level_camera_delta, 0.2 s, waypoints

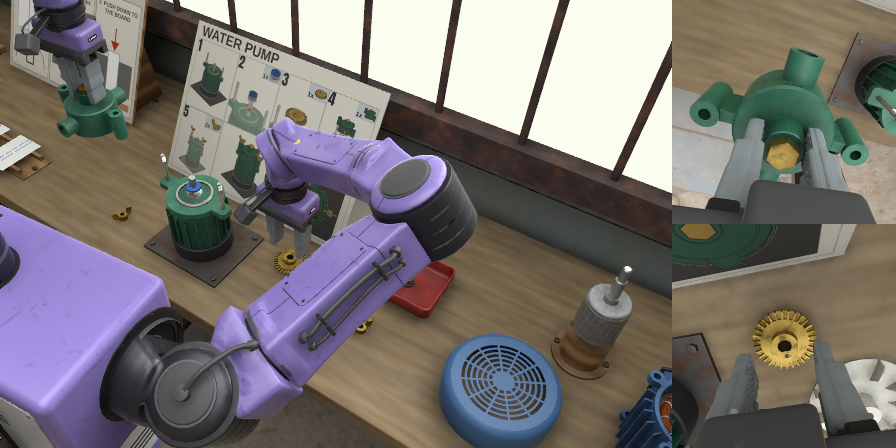R -64 807 724, -1 100 0, 83 1 -55, 44. L -393 593 859, 0 100 0, 89 0 -46, 31. Base. Camera 863, 1 72 69, 100 -2 0

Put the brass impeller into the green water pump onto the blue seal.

R500509500500500500500 L500498499500500500490
